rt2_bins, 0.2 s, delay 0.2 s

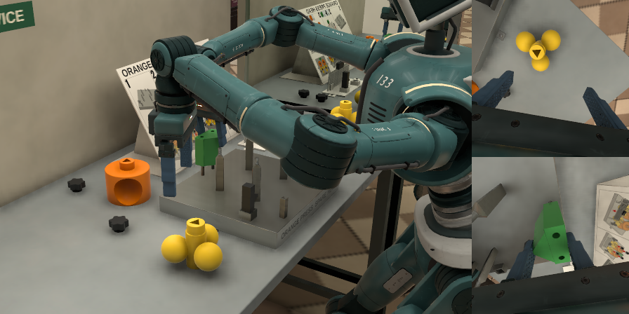R 491 -73 130, -9 -24 -97, 92 -39 1, 47. L 480 296 209, 0 0 -100, 0 100 0, 110. Base. Camera 248 1187 644, 13 -91 -40, -99 -15 1

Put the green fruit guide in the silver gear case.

0 128 128 118 128 128 128 169 128 128 128 128 128 128 0 128 128 128
